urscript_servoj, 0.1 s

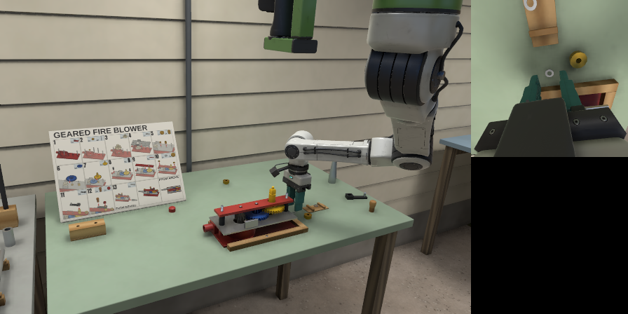R joints 68 54 -106 100 52 -83 126, 785 -124 35, 0 0 -100, -100 -7 0, 34. Torso joints 565. Base. Camera -155 572 609, 85 -41 -33, -43 -90 4
servoj([1.1814, 0.9463, -1.8480, 1.7458, 0.9026, -1.4522, 2.2002])
rq_move(162)
set_torso([0.565])
set_base([0.000, 0.000, 0.0000])

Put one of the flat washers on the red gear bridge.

servoj([1.1752, 0.9262, -1.8579, 1.7090, 0.8838, -1.4268, 2.1865])
